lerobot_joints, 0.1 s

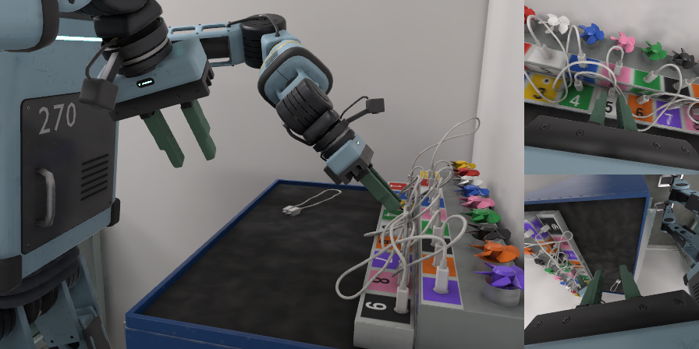R joints 110 68 -89 130 -77 67 -33, 364 -196 198, 22 45 -87, -96 -5 -27, 30. L joints 105 19 -114 92 -132 59 -90, 600 68 76, 71 -4 -71, -5 -100 0, 18. Torso joints 519. Base. Camera 575 -730 310, -22 94 -24, 97 23 0
{"right_j1.pos": 110.4, "right_j2.pos": 67.5, "right_j3.pos": -89.3, "right_j4.pos": 130.1, "right_j5.pos": -77.4, "right_j6.pos": 66.5, "right_j7.pos": -33.3, "right_grip.pos": 27, "left_j1.pos": 105.1, "left_j2.pos": 19.0, "left_j3.pos": -114.1, "left_j4.pos": 91.7, "left_j5.pos": -132.0, "left_j6.pos": 58.7, "left_j7.pos": -90.3, "left_grip.pos": 16, "t1.pos": 518.5, "forward.pos": 0.0, "left.pos": 0.0, "turn_left.pos": 0.0}

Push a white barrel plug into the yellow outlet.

{"right_j1.pos": 110.4, "right_j2.pos": 67.4, "right_j3.pos": -89.4, "right_j4.pos": 130.0, "right_j5.pos": -77.5, "right_j6.pos": 66.6, "right_j7.pos": -33.3, "right_grip.pos": 27, "left_j1.pos": 109.4, "left_j2.pos": 22.4, "left_j3.pos": -111.6, "left_j4.pos": 99.8, "left_j5.pos": -127.6, "left_j6.pos": 63.4, "left_j7.pos": -88.4, "left_grip.pos": 27, "t1.pos": 518.6, "forward.pos": -0.1, "left.pos": 0.1, "turn_left.pos": 0.0}
